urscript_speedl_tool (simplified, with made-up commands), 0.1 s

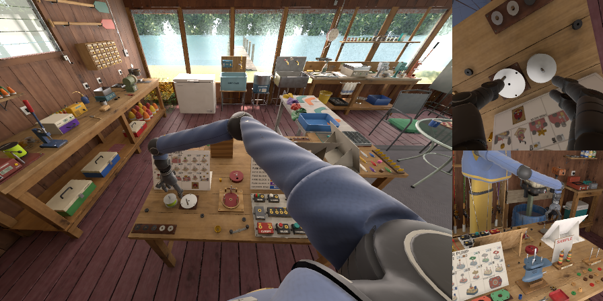R -334 815 576, 1 100 -1, -85 1 52, 91, tips 0 -57 176, 15 56 178, -15 56 178. Base. Camera 935, 0 64 77, 100 0 0

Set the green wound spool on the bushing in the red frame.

speedl(in_tool([0.059, 0.082, 0.065, 0.00, 0.00, 0.00]), a=5)
rq_move(102)
set_thumb([0.000, 0.000, 0.000])
set_index([0.000, 0.000, 0.000])
set_middle([0.000, 0.000, 0.000])
set_base([0.000, 0.000, 0.00])
